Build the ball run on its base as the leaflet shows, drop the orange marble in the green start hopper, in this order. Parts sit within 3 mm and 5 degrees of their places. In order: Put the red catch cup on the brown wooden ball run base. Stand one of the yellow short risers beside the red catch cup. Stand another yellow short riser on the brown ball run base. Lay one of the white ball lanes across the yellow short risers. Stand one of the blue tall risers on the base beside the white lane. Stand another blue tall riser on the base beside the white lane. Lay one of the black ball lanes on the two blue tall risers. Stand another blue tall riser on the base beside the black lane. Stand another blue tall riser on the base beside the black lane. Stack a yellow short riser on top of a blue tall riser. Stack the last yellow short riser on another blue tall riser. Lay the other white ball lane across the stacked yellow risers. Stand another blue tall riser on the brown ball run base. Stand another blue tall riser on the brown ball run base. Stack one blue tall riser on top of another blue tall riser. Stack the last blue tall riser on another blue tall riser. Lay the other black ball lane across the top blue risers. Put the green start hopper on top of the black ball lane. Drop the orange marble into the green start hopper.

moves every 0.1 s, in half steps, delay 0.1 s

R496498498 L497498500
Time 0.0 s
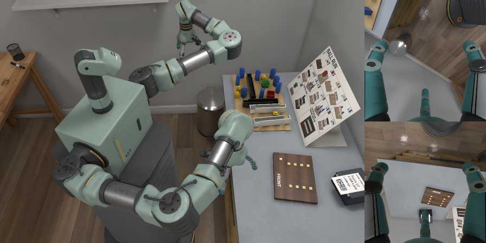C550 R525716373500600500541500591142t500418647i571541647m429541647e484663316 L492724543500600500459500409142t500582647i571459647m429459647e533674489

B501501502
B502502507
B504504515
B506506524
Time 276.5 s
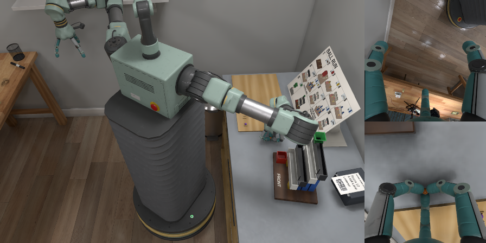C550 R588793459500600500425500566008t500488633i510506634m489506634e585698399 L340724566500600500581500442142t500582647i571459647m429459647e402674596

hold
R499502498t500503498
Rt500503499i496498498
R499502498
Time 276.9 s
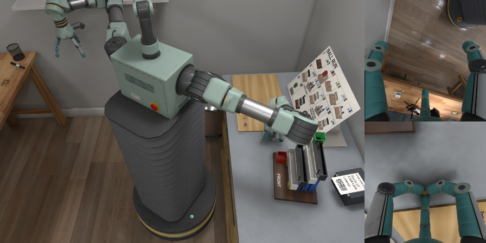C550 R588793459500600500425500566007t500488632i510505632m490506632e585698399 L340724566500600500581500442142t500582647i571459647m429459647e402674596

hold
hold
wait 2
R499496498
R499490498
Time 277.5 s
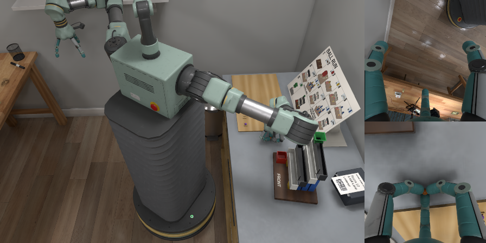C550 R588794459500600500425500566007t500488632i510505632m490506632e585698399 L340724566500600500581500442142t500582647i571459647m429459647e402674596

R500482497
R500474497
R499460498
R497444500
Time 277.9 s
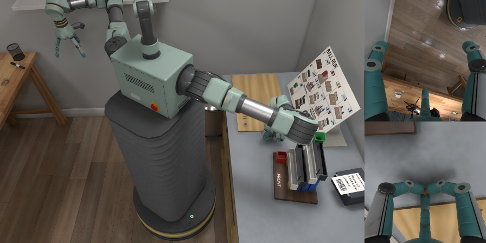C550 R588791459500600500425500566007t500488632i510505632m490506632e585696399 L340724566500600500581500441142t500582647i571459647m429459647e402674596

R499416498
R500394500
R500378500
R500374500
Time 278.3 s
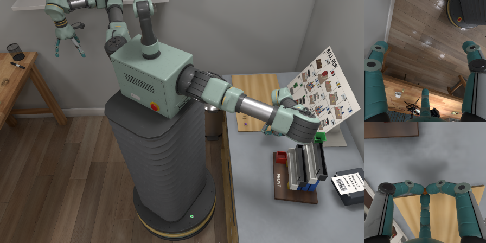C550 R588779459501600500425500566007t500488632i510505632m490506632e583690395 L340724566500600500581500442142t500582647i571459647m429459647e402674596

R500372497
R504374492
R518384474
R537400453
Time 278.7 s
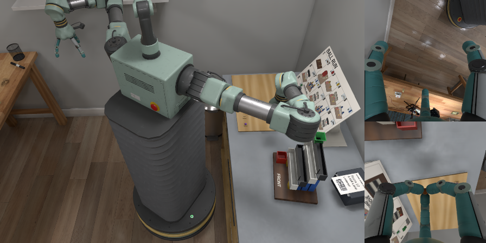C550 R588757459501600500425500566007t500488632i510505632m490506632e580681391 L340724566500600500581500442142t500582647i571459647m429459647e402674596

R558422430e458450459
R570438417
R577450409
R578454406
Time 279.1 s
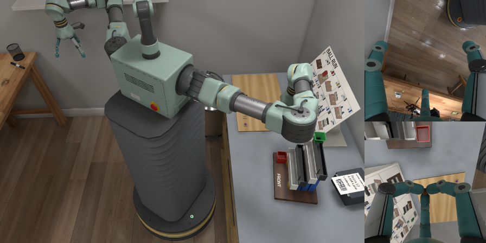C550 R597742449500600500425500566007t500488632i510505632m490506632e573672384 L340724566500600500581500442142t500582647i571459647m429459647e402674596

R579454408
R577456409498500501500
R574464411
R568480416
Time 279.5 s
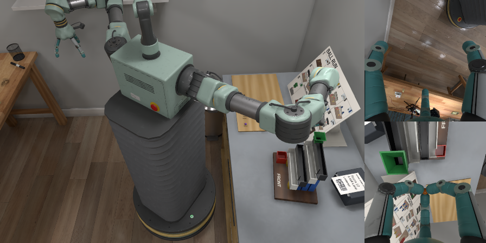C550 R611734433500600500425500566007t500488632i510505632m490506632e567665379 L340724566500600500581500442142t500582647i571459647m429459647e402674596

R548510440e500508497
R525536467
R508542487
R501532494
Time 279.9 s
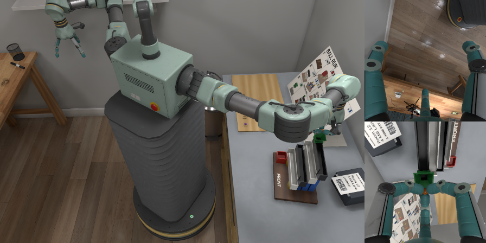C550 R620734422499600500425499566007t500488632i510505632m490506632e566665379 L340724566500600500581500441142t500582647i571459647m429459647e402674596

R499516498
hold
hold
hold
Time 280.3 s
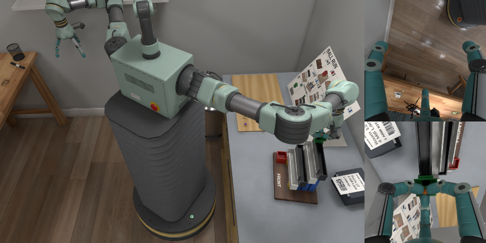C550 R621739422499600500425500566007t500488632i510505632m490506632e567666379 L340724566500600500581500442142t500582647i571459647m429459647e402674596

hold
hold
R496498498
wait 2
R497496500
hold
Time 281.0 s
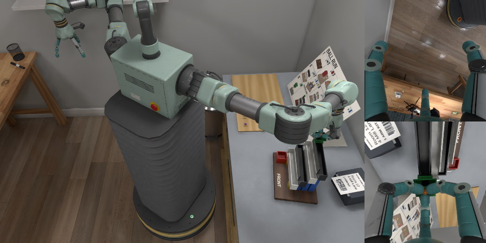C550 R620739422499600500425500566007t500488632i510505632m490506632e567666379 L340724566500600500581500442142t500582647i571459647m429459647e402674596

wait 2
Rt500501499i498499499m502499498
Rt500500499i499500500m501500500
Rt500498500i501501500m499501500
Rt500497500i503501500m498501500
Rt500496500i504502499m496502499
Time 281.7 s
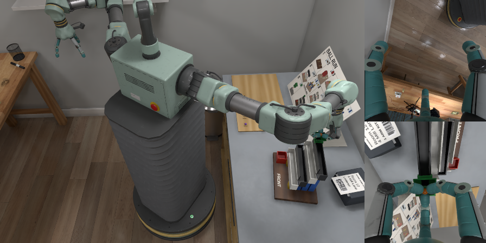C550 R620739422499600500425500566009t500487632i510506633m489506633e567666379 L340724566500600500581500442142t500582647i571459647m429459647e402674596

Rt500494500i506504500m494503500
Rm495503500
hold
hold
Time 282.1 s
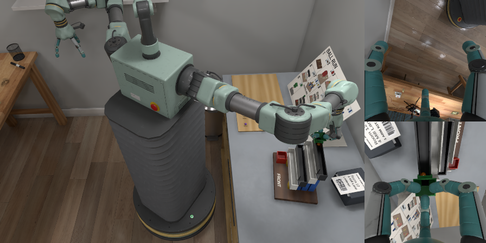C550 R620739422499600500425500566021t500481632i516509633m484509632e567666379 L340724566500600500581500442142t500582647i571459647m429459647e402674596

hold
hold
hold
hold
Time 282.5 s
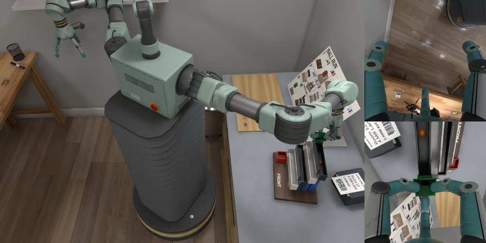C550 R620739422499600500425500566024t500480632i517510633m483510632e567666379 L340724566500600500581500442142t500582647i571459647m429459647e402674596

hold
hold
hold
hold
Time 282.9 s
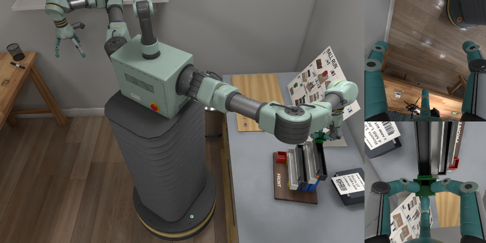C550 R620739422499600500425500566024t500480632i517510633m483510632e567666379 L340724566500600500581500442142t500582647i571459647m429459647e402674596

R497496500t500499500
R497480500t500491501i508505500m492505500
R494462499t500485504i515509506m485509507
R483440500t500482511i521512513m480512514
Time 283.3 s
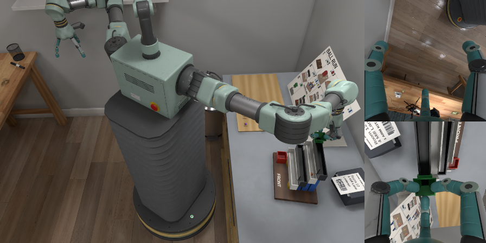C550 R620738422499600500425500566027t500478632i518511633m482510632e567666379 L340724566500600500581500442142t500582647i571459647m429459647e402674596

R468426504t500483513
R450428507i509505508
R437440509m497502502
R439458508t500497502
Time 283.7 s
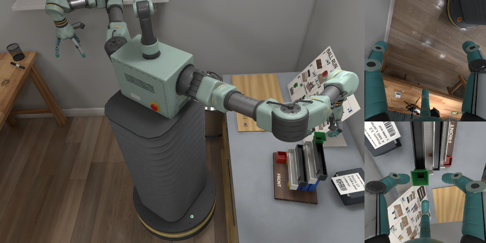C550 R616727422500600499425500566072t500457646i539522646m462522646e563661377 L340724566500600500581500442142t500582647i571459647m429459647e402674596

R450472507t500499500
R471484504
hold
hold
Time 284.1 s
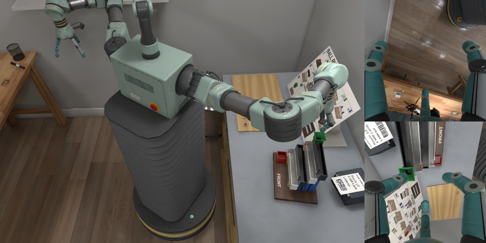C550 R607721424500600499425500566074t500455647i539523647m461523646e558657375 L340724566500600500581500442142t500582647i571459647m429459647e402674596

hold
R498498497
hold
hold
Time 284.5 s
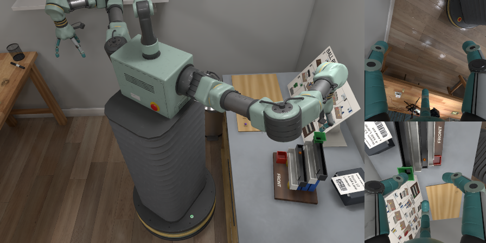C550 R607721424499600499425500566074t500455647i539523647m461523646e557657375 L340724566500600500581500441142t500582647i571459647m429459647e402674596

hold
hold
hold
hold
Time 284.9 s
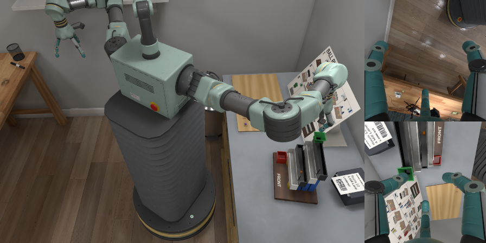C550 R607721424499600500425500566074t500455647i539523647m461523646e557657375 L340724566500600500581500442142t500582647i571459647m429459647e402674596

hold
hold
hold
hold
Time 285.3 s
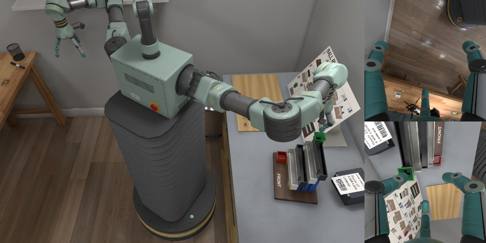C550 R607721424499600500425500566074t500455647i539523647m461523646e557657375 L340724566500600500581500442142t500582647i571459647m429459647e402674596

hold
hold
hold
hold
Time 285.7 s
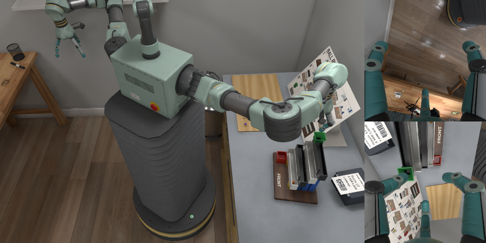C550 R607721424499600500425500566074t500455647i539523647m461523646e557657375 L340724566500600500581500442142t500582647i571459647m429459647e402674596

hold
hold
hold
hold
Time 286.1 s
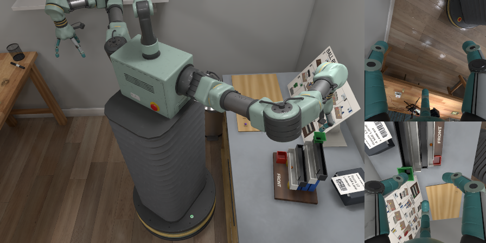C550 R607721424499600500425500566074t500455647i539523647m461523646e557657375 L340724566500600500581500442142t500582647i571459647m429459647e402674596

hold
hold
hold
hold
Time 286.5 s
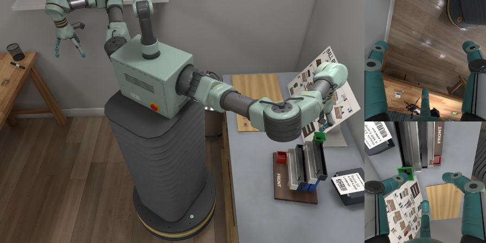C550 R607721424499600500425500566074t500455647i539523647m461523646e557657375 L340724566500600500581500442142t500582647i571459647m429459647e402674596

hold
hold
hold
hold
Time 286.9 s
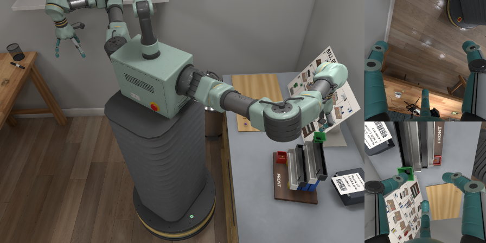C550 R607721424499600500425500566074t500455647i539523647m461523646e557657375 L340724566500600500581500442142t500582647i571459647m429459647e402674596

hold
hold
hold
hold
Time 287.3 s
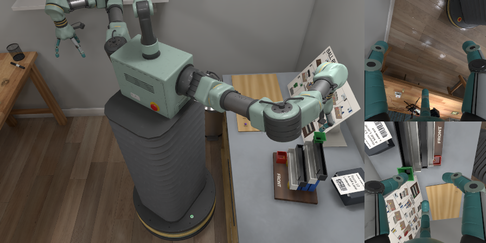C550 R607721424499600500425500566074t500455647i539523647m461523646e557657375 L340724566500600500581500442142t500582647i571459647m429459647e402674596

hold
hold
hold
hold
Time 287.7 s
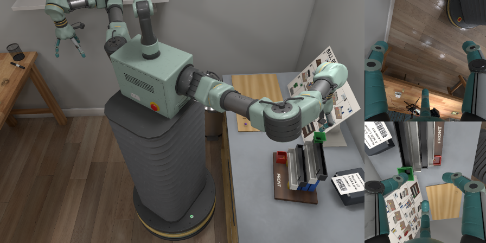C550 R607721424499600500425500566074t500455647i539523647m461523646e557657375 L340724566500600500581500442142t500582647i571459647m429459647e402674596

hold
hold
hold
hold
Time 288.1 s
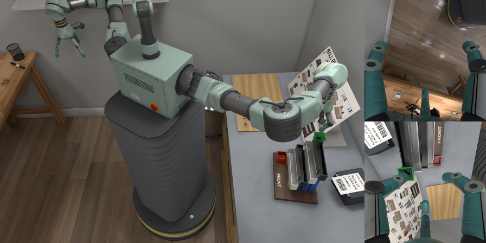C550 R607721424499600500425500566074t500455647i539523647m461523646e557657375 L340724566500600500581500442142t500582647i571459647m429459647e402674596

done
